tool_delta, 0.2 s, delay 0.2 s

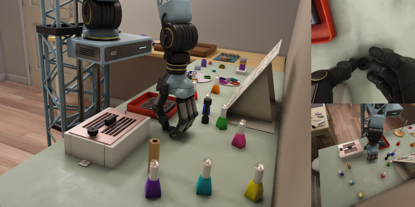R 75 383 796, 1 100 -1, 82 -2 -57, 23, tips 0 -23 175, 30 20 177, 0 23 178, -30 20 177. Camera 407, 2 36 93, 100 -6 0

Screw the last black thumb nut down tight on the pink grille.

R500501469499501468484t500506498i500498500m500494498r500497499
